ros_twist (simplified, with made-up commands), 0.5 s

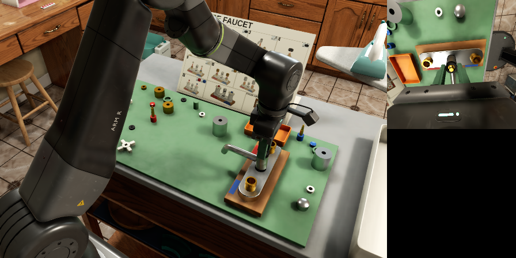R 553 -184 123, 0 1 -100, -100 -7 0, 28. Base. Camera -39 -360 715, 63 41 -66, 55 -84 0

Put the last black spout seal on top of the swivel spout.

twist: {linear: {x: 0.001, y: 0.000, z: -0.006}, angular: {x: -0.01, y: 0.00, z: 0.00}}
gripper: {position: 0.040}
cmd_vel: {linear: {x: 0.000, y: 0.000}, angular: {z: 0.000}}
